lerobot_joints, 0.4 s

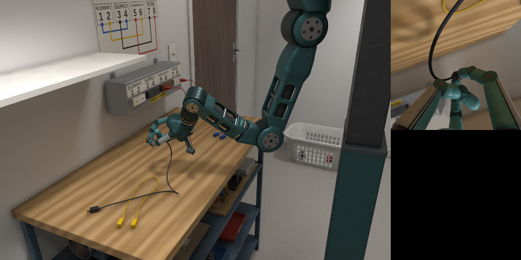R joints -31 10 119 -32 -110 -19, 525 151 140, 85 14 -52, 31 66 69, 20, tips 0 29 104, 11 7 150, -11 6 149. Torso joints 718. Base. Camera -57 1010 603, 40 -83 -39, -90 -43 -4
{"j1.pos": -31.2, "j2.pos": 9.6, "j3.pos": 118.9, "j4.pos": -32.3, "j5.pos": -110.4, "j6.pos": -19.2, "grip.pos": 14, "thumb_x.pos": 0.0, "thumb_y.pos": 28.9, "thumb_z.pos": 104.0, "index_x.pos": 11.5, "index_y.pos": 6.6, "index_z.pos": 149.6, "middle_x.pos": -11.2, "middle_y.pos": 6.5, "middle_z.pos": 149.0, "t1.pos": 718.2, "forward.pos": 0.0, "left.pos": 0.0, "turn_left.pos": 0.0}

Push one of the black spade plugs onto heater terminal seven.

{"j1.pos": -22.5, "j2.pos": 3.3, "j3.pos": 126.5, "j4.pos": -43.2, "j5.pos": -105.3, "j6.pos": -25.9, "grip.pos": 4, "thumb_x.pos": 0.0, "thumb_y.pos": 29.0, "thumb_z.pos": 104.4, "index_x.pos": -4.2, "index_y.pos": -3.2, "index_z.pos": 138.9, "middle_x.pos": 4.2, "middle_y.pos": -2.2, "middle_z.pos": 138.6, "t1.pos": 718.2, "forward.pos": 0.0, "left.pos": 0.0, "turn_left.pos": 0.0}
